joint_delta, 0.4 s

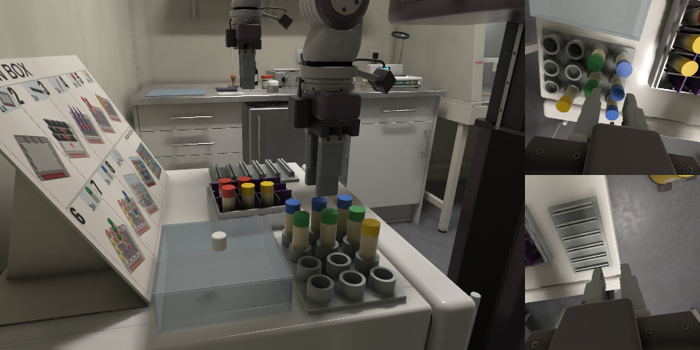R joints 3 35 35 87 0 22 -3, 451 -210 202, 0 0 -100, 1 -100 0, 22. L joints 0 49 37 87 2 7 0, 412 185 106, 0 0 -100, 3 -100 0, 31. Torso joints 881. Base. Camera 577 602 276, -18 -92 -34, -98 20 0

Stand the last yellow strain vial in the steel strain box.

R500501500499499500501500 L615488520554486443385500 B500500500
